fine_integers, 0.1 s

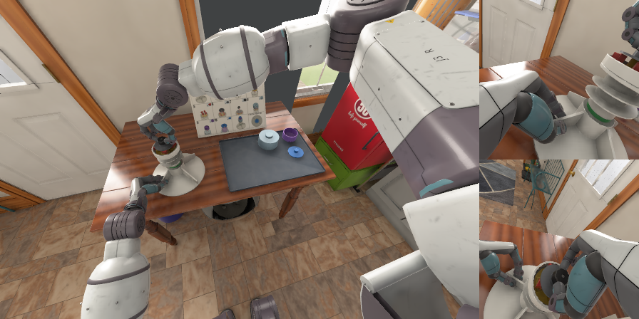R 711 129 966, -1 0 -100, 56 83 -1, 14, tips 24 34 133, 26 81 136, 9 55 80. L 656 195 794, 54 -60 -59, -74 -67 -1, 0, tips 21 -45 153, 29 -65 154, 6 -65 154. Base. Head -17 51. Camera 201 -22 1404, 60 -19 -78, -30 -95 0
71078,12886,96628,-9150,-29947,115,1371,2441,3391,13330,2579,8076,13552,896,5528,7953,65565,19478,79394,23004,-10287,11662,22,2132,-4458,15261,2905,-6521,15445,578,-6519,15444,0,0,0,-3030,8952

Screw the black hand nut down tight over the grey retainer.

71047,12796,96528,-13101,-28431,93,0,2511,4117,13070,2705,7172,13193,897,5530,7942,65574,19478,79377,23021,-10263,11616,0,2275,-6747,14415,2881,-5532,15040,663,-5267,14785,-2,3,2,-3021,8952
